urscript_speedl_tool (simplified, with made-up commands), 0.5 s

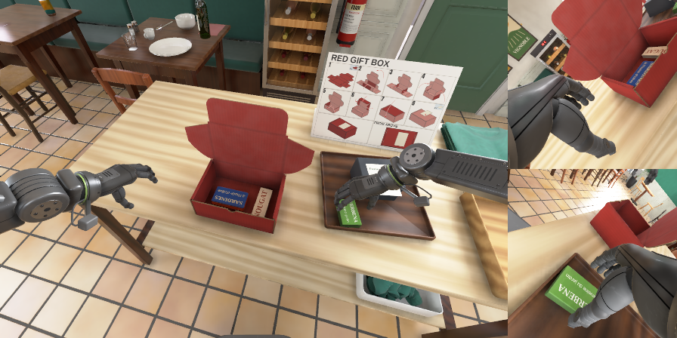R 281 578 340, 0 100 -1, -100 0 1, 73, tips 12 -3 105, 18 82 105, 3 82 105, -11 82 102, -23 83 89. L -272 478 323, 13 97 20, -55 24 -80, 66, tips 13 0 104, 17 -78 105, 4 -79 105, -10 -79 102, -23 -80 90. Base. Head 0 50. Camera 1419, 0 77 64, 100 0 0

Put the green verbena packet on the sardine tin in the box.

right: speedl(in_tool([0.001, -0.001, 0.058, 0.00, 0.00, -0.01]), a=5)
right: rq_move(26)
right: set_thumb([0.000, 0.000, 0.000])
right: set_index([0.000, 0.000, 0.000])
right: set_middle([0.000, 0.000, 0.000])
right: set_ring([0.000, 0.000, 0.000])
right: set_little([0.000, 0.000, 0.000])
left: speedl(in_tool([0.000, 0.000, 0.000, 0.00, 0.00, 0.00]), a=5)
left: rq_move(46)
left: set_thumb([0.000, 0.000, 0.000])
left: set_index([0.000, 0.000, 0.000])
left: set_middle([0.000, 0.000, 0.000])
left: set_ring([0.000, 0.000, 0.000])
left: set_little([0.000, 0.000, 0.000])
set_base([0.000, 0.000, 0.000])
set_head([0.00, 0.00])
